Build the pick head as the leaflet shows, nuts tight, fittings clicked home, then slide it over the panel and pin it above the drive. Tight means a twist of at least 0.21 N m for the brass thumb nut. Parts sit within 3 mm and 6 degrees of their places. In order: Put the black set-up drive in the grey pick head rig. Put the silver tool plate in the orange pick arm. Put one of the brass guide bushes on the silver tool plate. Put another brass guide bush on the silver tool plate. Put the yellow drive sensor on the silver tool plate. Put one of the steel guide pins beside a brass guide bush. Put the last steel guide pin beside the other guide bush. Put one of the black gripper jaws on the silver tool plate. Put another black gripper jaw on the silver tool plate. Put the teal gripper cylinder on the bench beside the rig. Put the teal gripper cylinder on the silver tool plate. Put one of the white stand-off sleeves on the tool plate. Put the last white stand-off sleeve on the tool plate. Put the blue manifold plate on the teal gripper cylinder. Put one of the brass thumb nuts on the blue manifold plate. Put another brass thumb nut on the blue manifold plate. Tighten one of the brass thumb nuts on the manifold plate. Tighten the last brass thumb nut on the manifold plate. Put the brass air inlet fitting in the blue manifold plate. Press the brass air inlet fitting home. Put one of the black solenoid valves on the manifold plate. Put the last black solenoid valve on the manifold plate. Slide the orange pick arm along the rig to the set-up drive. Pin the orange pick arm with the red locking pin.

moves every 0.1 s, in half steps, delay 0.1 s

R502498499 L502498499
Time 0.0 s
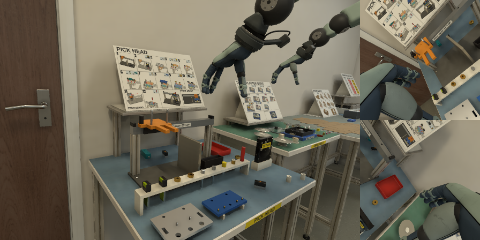C512 R615501478501600500430500571081t513490603i518589604m503590605r489590602e682420420 L530510381500600500570500428080t513510603i518411604m503411605r489410602e600421347

B502503498
B507512494
B515524489
L493504495 B523535484
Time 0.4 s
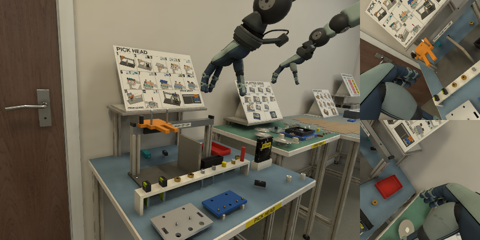C512 R614501478500600500431500573081t513490603i518589604m503590605r489590602e677420419 L527509383500600500568500427080t513510603i518411604m503411605r489410602e595422347

B528544480
B532551477
B534554475
B535554475
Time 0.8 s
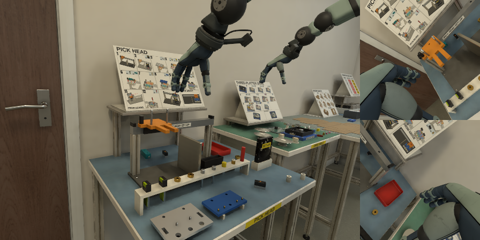C512 R598501477501600500435500576081t513490603i518589604m503590605r489590602e664420415 L507511386501600500564500424080t513510603i518411604m503411605r489410602e578422347

B533550476
B529544479
R506500499 B523535483
B516525488
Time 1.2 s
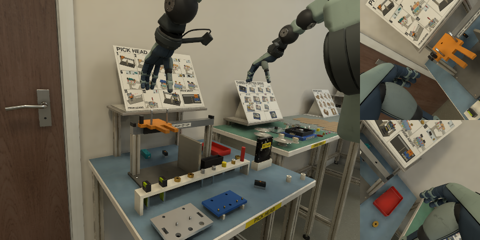C512 R583501476501600500440500580081t513490603i518589604m503590605r489590602e644420410 L486511392501600500559499419080t513510603i518411604m503411605r489410602e554421348

B508514493
hold
hold
hold
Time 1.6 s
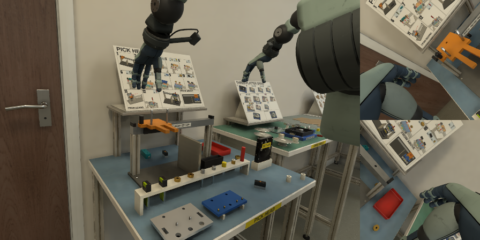C512 R581501476501600500442500581081t513490603i518589604m503590605r489590602e638420408 L482510393500600500558500418080t513510603i518411604m503411605r489410602e547421349

hold
hold
hold
hold
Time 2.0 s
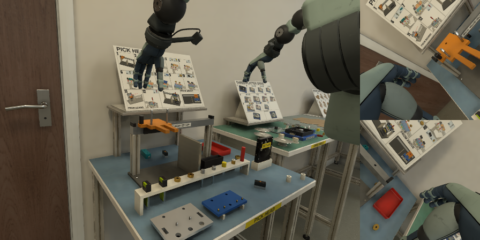C512 R580501476501600500442500581081t513490603i518589604m503590605r489590602e638420409 L482510393500600500558500418080t513510603i518411604m503411605r489410602e546422349

hold
hold
hold
hold
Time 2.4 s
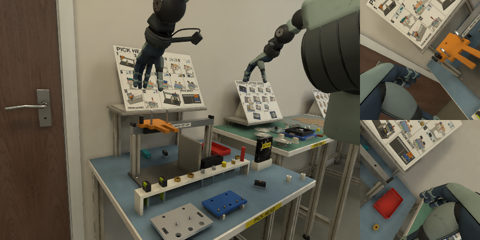C512 R581501476501600500442500581081t513490603i518589604m503590605r489590602e638420408 L482510393500600500558500418080t513510603i518411604m503411605r489410602e546421349

Rr500498500
Ri501500500m501500500r500479500
Ri502500500r501454487
Rm502500500r502450465
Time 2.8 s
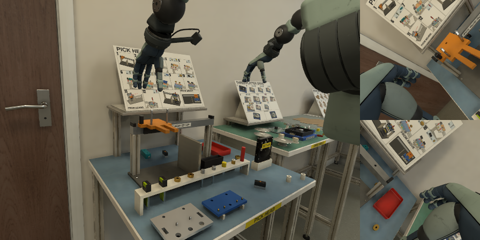C512 R580501476501600500442500581081t513490603i519589604m504590605r490567602e638420409 L482510393500600500558500418080t513510603i518411604m503411605r489410602e546421349

Rr502466454
Rr501489468
Rr501498485
hold
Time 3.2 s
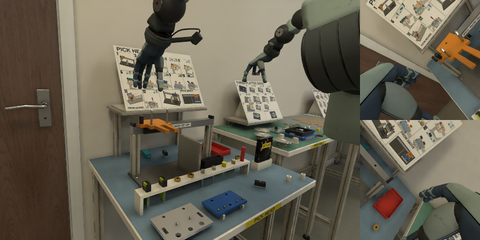C512 R580501476501600500442500581081t513489603i520589604m505590605r491534559e638420409 L482510393500600500558500418080t513510603i518411604m503411605r489410602e546421349

R502502499t500502501i500495501m500498500
R506516503t500505501i500492501m500494500r500500499
R510536508t500508501i500489501m500491500
R514560513t500510501i500490500m500490500
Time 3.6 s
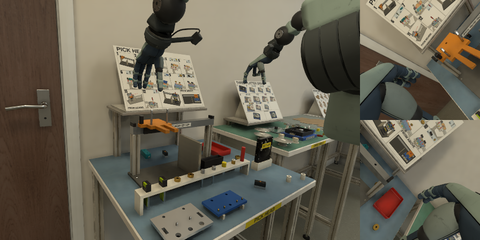C512 R581504477501600500442500581076t513494604i520581605m505584605r492534556e637421411 L482510393500600500558500418080t513510603i518411604m503411605r489410602e546421349

R520580514t500511500i500490500m500489500
R528592512t500511500i500489500m500489500
R531596505t500511500i500489500m500489500
R537594499t500511500i500496500m500489500
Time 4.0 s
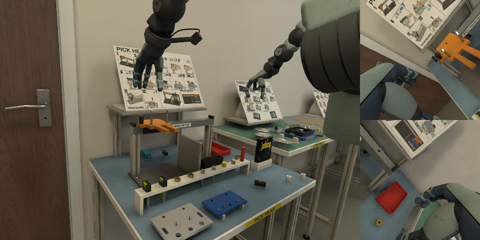C512 R586523480501600500442500581049t513507605i520567606m505571605r492534556e635426421 L482510393500600500558500418080t513510603i518411604m503411605r489410602e546421349

R541592495t500504500i500496500m500495500
R548590491t500503500m500496500
R550588490t500500499i500498500m500499500
R552584493t501514498i500493499m500492498r500500498
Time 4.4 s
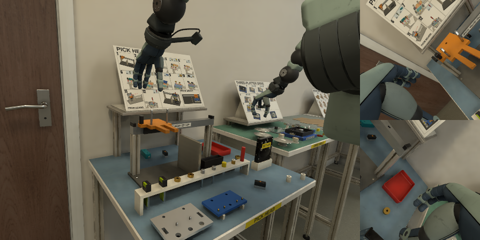C512 R594540479501600500441500581039t513513605i520564606m505565605r492534556e635432430 L482510393500600500558500418080t513510603i518411604m503411605r489410602e546421349

R551580496t500501500i501500500m500499500r500500499
R541570499t500506500i500497500m500497500
R529556502t499496501i500503500m500503501r500500501
R515538503
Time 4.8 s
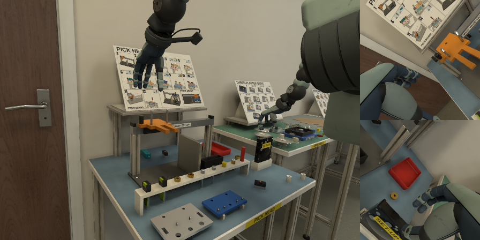C512 R603557479500600500441500581030t513518604i520561605m505561605r492534555e639444443 L482510393500600500558500418080t513510603i518411604m503411605r489410602e546421349

R507524500
R502510499t500498500
R501502497
hold
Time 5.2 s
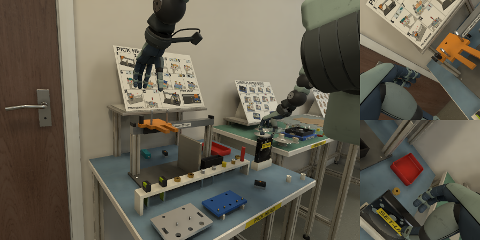C512 R604560480500600500441500581035t513515605i520563605m505563605r492534556e639447445 L482510393500600500558500418080t513510603i518411604m503411605r489410602e546421349

R501498497498500501500
hold
hold
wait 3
R500496496
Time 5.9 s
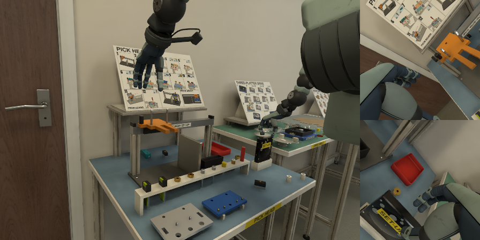C512 R604560480500600499441500581036t513515605i520563605m505563605r492534556e640447445 L482510393500600500558500418080t513510603i518411604m503411605r489410602e546421349

hold
hold
R499500498
R496512498
R493524495502500499500
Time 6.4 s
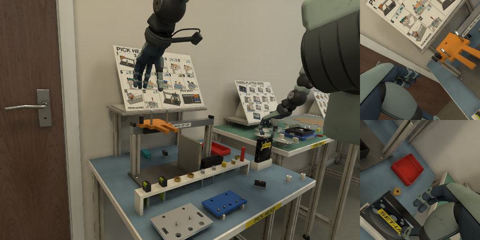C512 R603560479500600499441500581036t513515605i520563605m505563605r492534556e639448445 L482510393500600500558500418080t513510603i518411604m503411605r489410602e546421349

R495534496
R496536498
R501530497
R502520499
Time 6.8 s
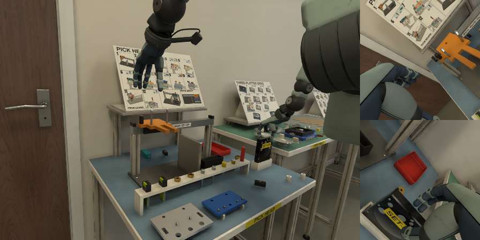C512 R602567479500600500441500581036t513515605i520563605m505563605r492534556e636454449 L482510393500600500558500418080t513510603i518411604m503411605r489410602e546421349

R501510497
hold
R501498497
hold
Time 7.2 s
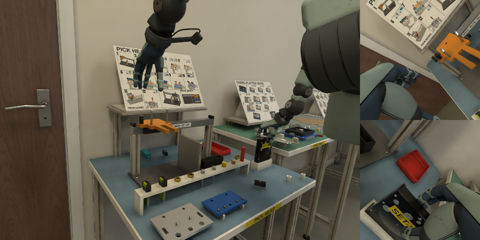C512 R602570479500600500441500581036t513515605i520563605m505563605r492534556e636455450 L482510393500600500558500418080t513510603i518411604m503411605r489410602e546421349

Rt500502500i500499500m500498500
Rt500506500i500495500m500495500
Rt500509500i500492500m500491500
Rt500511500i500490500m500489500
Rt500506500i500494500m500497500
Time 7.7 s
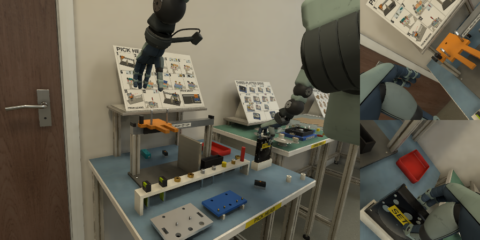C512 R602570479500600500441500581023t513521605i520558605m505557605r492534556e636455450 L482510393500600500558500418080t513510603i518411604m503411605r489410602e546421349

Rt501506498i500498499m500497498r500500499
Rt502516494i499495498m500493496r500500498
Rt503524489i498489496m499488494r500500497
R501494497t502523490m499488495
R501478497t502523490i498487495m499486494r500500498
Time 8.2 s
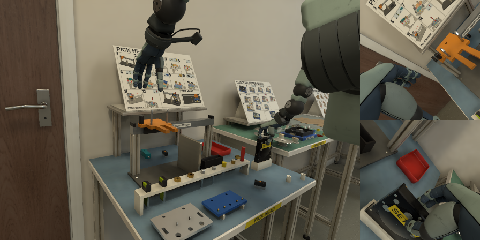C512 R602570479500600500441500581015t513527603i519555605m505554605r492534553e636455450 L482510393500600500558500418080t513510603i518411604m503411605r489410602e546421349

R499458498i499487496r500500498
R498436497r500500498
R498422497r500500498
R493430495
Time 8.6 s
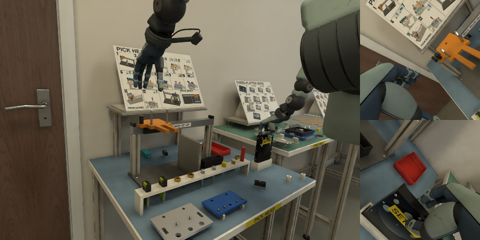C512 R602563479500600500441500581014t513527604i520554605m505554605r492534551e638449446 L482510394500600500558500418080t513510603i518411604m503411605r489410602e546421349

R484448496r500500498
R458466495
R429478493
R406486490r500501499
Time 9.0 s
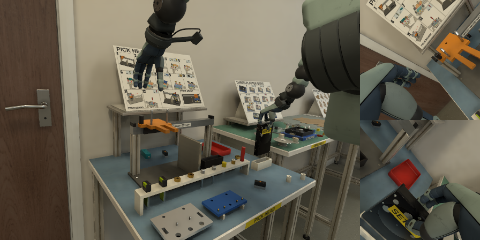C512 R597551478500600500441500581014t513527604i520554605m505554605r492534549e633440438 L482510393500600500558500418080t513510603i518411604m503411605r489410602e546421349

R397490486
R394494485
R395498483r500501499
R397502482
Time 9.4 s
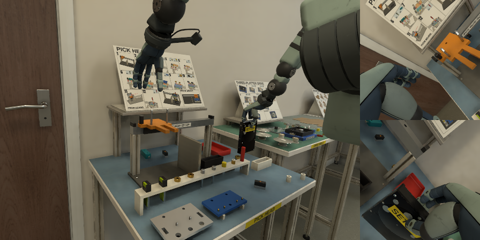C512 R578551476501600500441501581014t513527604i520554605m505554605r492535548e620441435 L482510393500600500558500418080t513510603i518411604m503411605r489410602e546421349

R398502481
R401504477
R405504472
R419502473501498502500
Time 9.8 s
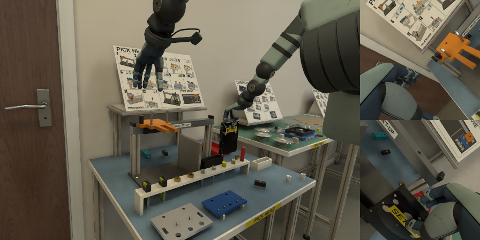C512 R556552472501600500441501581014t513527604i520554605m505554605r492535547e606446431 L482510393500600500558500418080t513510603i518411604m503411605r489410602e546421349

R436502477
R459504485
R476506491
R491502496
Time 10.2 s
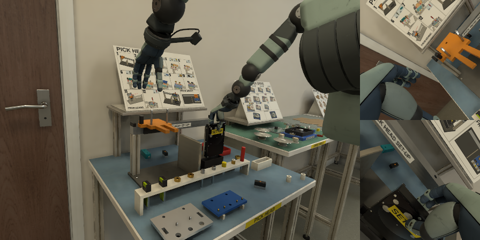C512 R541554467500600500441500581014t513527604i520554605m505554605r492535547e596452427 L482510393500600500558500418080t513510603i518411604m503411605r489410602e546421349

R499498498
hold
R503496498
hold
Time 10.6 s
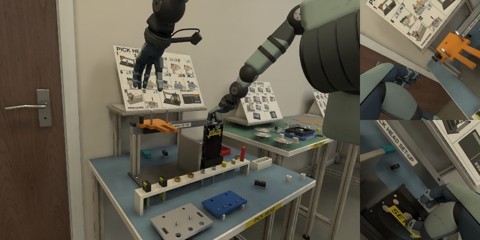C512 R540555467500600500441500581014t513527604i520554605m505554605r492535547e596452426 L482510393500600500558500418080t513510603i518411604m503411605r489410602e546421349

hold
R504496500
hold
hold
hold
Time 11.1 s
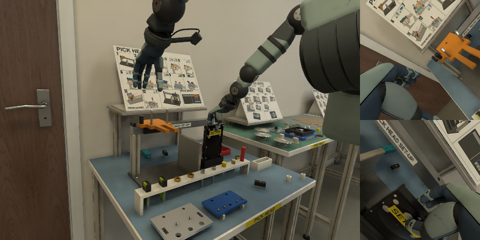C512 R540555467500600500441500581014t513527604i520554605m505554605r492535547e596452427 L482510393500600500558500418080t513510603i518411604m503411605r489410602e546421349

R505496497
R504498495
R506500494501502502500
R505500493
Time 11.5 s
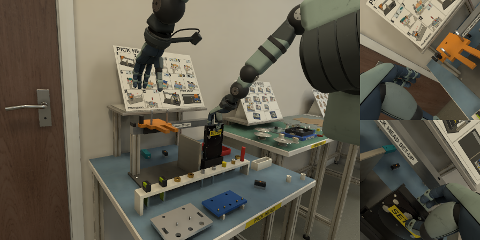C512 R541555467500600500441500581014t513527604i520554605m505554605r492535547e596452427 L482510393500600500558500418080t513510603i518411604m503411605r489410602e546421349

R504500495
R502500496
R503500498
R503500498
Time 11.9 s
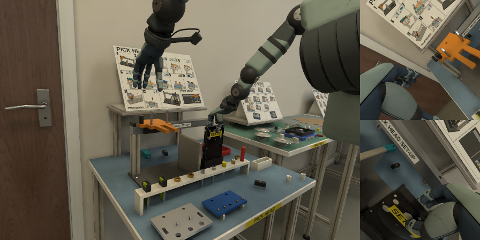C512 R541556466499600500441499581014t513527604i520554605m505554605r492535547e596453426 L482510393500600500558500418080t513510603i518411604m503411605r489410602e546421349

R502500499
R502500499
R502502499i498487495m499488495r500501499
R503504498
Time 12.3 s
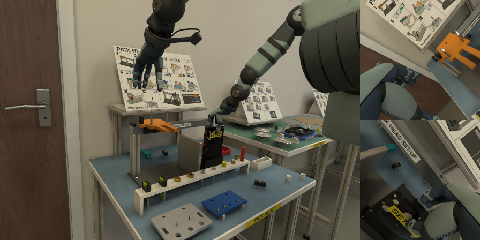C512 R541557466499600500441499581014t513527604i520554605m505554605r492535547e595453427 L482510393500600500558500418080t513510603i518411604m503411605r489410602e546421349

R503506498
R503506498
R502506499
R502506499
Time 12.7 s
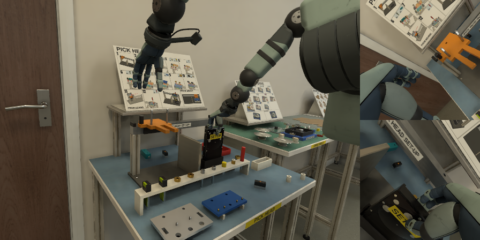C512 R541559466499600500441499581014t513527604i520554605m505554605r492536546e595455427 L482510393500600500558500418080t513510603i518411604m503411605r489410602e546421349

R502508499
R503508498
R503506498
R503506498
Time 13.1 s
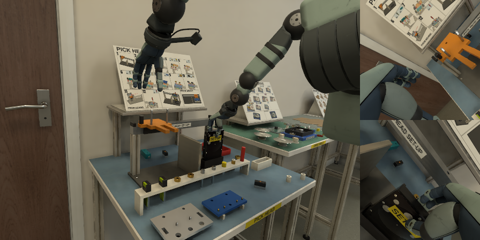C512 R541561466499600500441499581014t513527604i520554605m505554605r492536546e594456428 L482510393500600500558500418080t513510603i518411604m503411605r489410602e546421349

R502506499
R502506499
R502506499
R502506499
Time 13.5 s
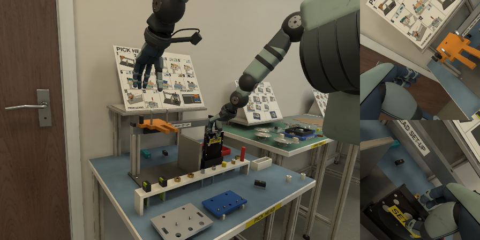C512 R541563466499600500441500581014t513527604i520554605m505554605r492536546e593458428 L482510393500600500558500418080t513510603i518411604m503411605r489410602e546421349

R503506498
R503506498
R503508498
R502508499
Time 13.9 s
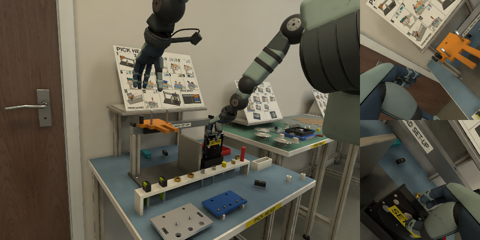C512 R541566466499600500441499581014t513527604i520554605m505554605r492536546e593460429 L482510393500600500558500418080t513510603i518411604m503411605r489410602e546421349

R502504499
hold
R504498500
hold
Rt501523490
Lt500501500i500499500
Lt500506498i500493497m500496498r500498499
Lt499513493i500487493m500489494r500493496
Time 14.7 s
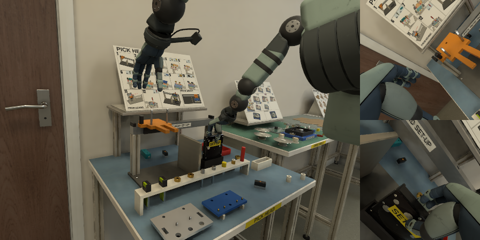C512 R541567466499600500441499581014t513527604i520554605m505554605r492536546e592461429 L482510393500600500558500418080t513510603i518411604m503411605r489410602e546421349

Lt500517488i500482488m500484490r500486491
Lt499515488i500485488m500484488r500484489
Lt498509492i500489491r500489492
Lt501504496i500493494m500494495r500492494
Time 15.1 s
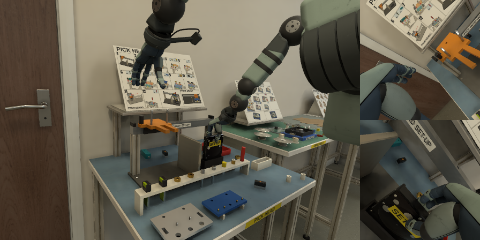C512 R541567466499600500441499581014t512527604i520554605m505554605r492536546e592461429 L482510393500600500558500418080t512527593i518395596m503396596r489398594e546421349

Lt501502498i500497497m500497498r500495496
hold
R504500500t500512496i499493498m500494498 Lt500498503i500509506m500504503r500505504
Rt499500500i500499500m500499500 Lt500496504m500505504r500505504
